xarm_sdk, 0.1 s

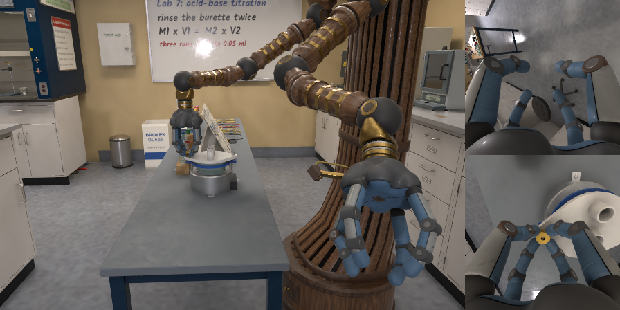R 748 123 157, 0 0 -100, -64 77 0, 22, tips 0 -20 178, 21 0 178, 0 22 178, -21 0 178. L 440 1034 219, 30 68 -67, 54 -70 -46, 70, tips 0 45 179, 45 0 179, 0 -45 179, -45 0 179. Base. Camera 707 1437 522, -10 -95 -28, -99 11 -1
right.set_servo_cartesian([747.8, 122.7, 156.9, 179.8, 0.0, -140.2])
right.set_gripper_position(97)
right.move_thumb(0.0, -19.9, 178.2)
right.move_index(21.4, 0.3, 177.6)
right.move_middle(0.0, 22.0, 178.1)
right.move_ring(-20.8, -0.3, 178.3)
left.set_servo_cartesian([439.9, 1033.6, 218.6, -145.2, -35.4, 15.8])
left.set_gripper_position(305)
left.move_thumb(0.0, 44.7, 178.8)
left.move_index(44.6, -0.1, 178.7)
left.move_middle(-0.1, -44.9, 179.0)
left.move_ring(-44.6, -0.2, 179.0)
base.move(0.0, 0.0, 0.0)

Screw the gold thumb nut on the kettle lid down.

right.set_servo_cartesian([747.3, 123.7, 157.8, 179.8, 0.0, -164.5])
right.set_gripper_position(34)
right.move_thumb(0.0, -7.1, 171.2)
right.move_index(3.7, 0.3, 167.9)
right.move_middle(0.1, 2.6, 167.3)
right.move_ring(-1.7, -0.1, 167.5)
left.set_servo_cartesian([439.5, 1033.9, 218.2, -145.2, -35.4, 15.8])
left.move_thumb(0.0, 44.8, 178.8)
left.move_index(45.2, -0.1, 178.7)
left.move_middle(-0.1, -45.0, 178.9)
left.move_ring(-44.7, -0.2, 178.9)
base.move(-0.1, 0.1, 0.0)
